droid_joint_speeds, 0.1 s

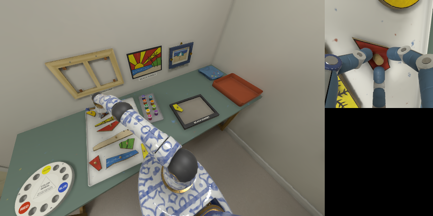R joints -21 77 0 39 3 42 56, 743 272 34, 33 16 -93, 77 -61 17, 25, tips 0 -19 146, 19 11 146, -18 11 146. Torso joints 581. Base. Head -29 51. Camera 7 114 800, 55 -31 -78, -48 -87 0

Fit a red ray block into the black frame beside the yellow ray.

[-0.01, 0.02, 0.00, -0.03, 0.00, 0.01, 0.01, 0.88, 0.000, 0.014, -0.001, -0.012, -0.006, 0.000, 0.010, -0.006, -0.001, -0.001, 0.000, 0.000, 0.00, 0.00, 0.00]
